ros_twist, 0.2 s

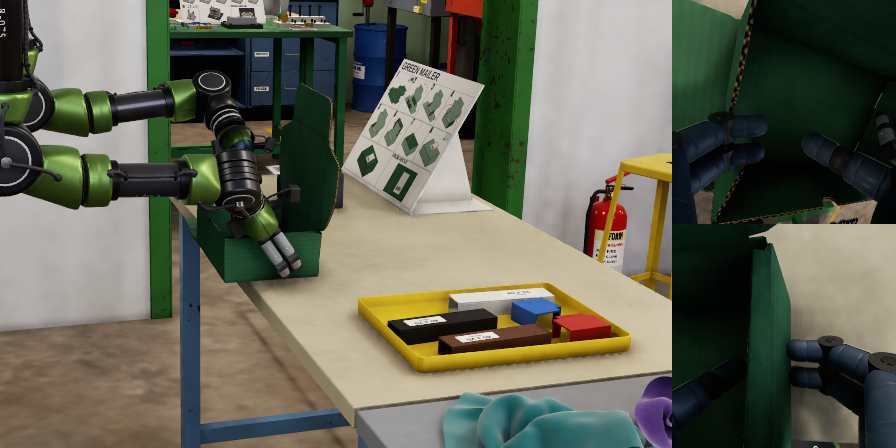R 506 -101 818, 54 12 -83, 6 -99 -11, 28, tips 0 -35 131, 12 10 131, -12 10 131. L 485 100 867, 10 -33 -94, 15 -93 34, 26, tips 0 22 129, 12 -20 131, -12 -21 130. Base. Camera -15 -1802 1384, 32 91 -26, 94 -33 3

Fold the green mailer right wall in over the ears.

right_twist: {linear: {x: 0.000, y: -0.003, z: 0.003}, angular: {x: 0.44, y: 0.02, z: 0.27}}
right_gripper: {position: 0.002}
right_thumb: {thumb_x: 0.000, thumb_y: 0.078, thumb_z: -0.036}
right_index: {index_x: 0.000, index_y: -0.044, index_z: -0.026}
right_middle: {middle_x: 0.000, middle_y: -0.044, middle_z: -0.026}
left_twist: {linear: {x: 0.000, y: 0.000, z: 0.000}, angular: {x: 0.00, y: 0.00, z: 0.00}}
left_gripper: {position: 0.037}
left_thumb: {thumb_x: 0.000, thumb_y: 0.000, thumb_z: 0.000}
left_index: {index_x: 0.000, index_y: 0.000, index_z: 0.000}
left_middle: {middle_x: 0.000, middle_y: 0.000, middle_z: 0.000}
cmd_vel: {linear: {x: 0.000, y: 0.000}, angular: {z: 0.00}}
